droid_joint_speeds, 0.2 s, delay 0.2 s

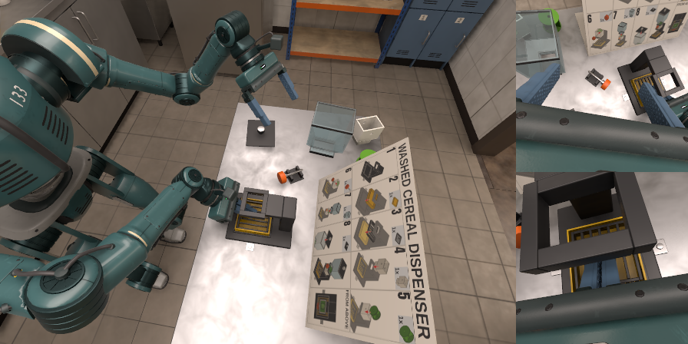R joints 84 -2 -115 83 -146 68 -75, 544 83 46, 74 7 -67, 9 -100 0, 3. L joints 42 31 0 104 49 -99 -7, 565 301 257, 64 -30 -71, -41 -91 0, 110. Torso joints 378. Base. Camera 628 -160 708, -13 50 -86, 97 25 0

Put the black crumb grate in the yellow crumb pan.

[0.00, 0.00, 0.00, 0.01, 0.00, 0.01, 0.01, 0.82, 0.00, 0.00, 0.00, 0.00, 0.00, 0.00, 0.00, 0.00, 0.000, 0.000, 0.000, 0.00]
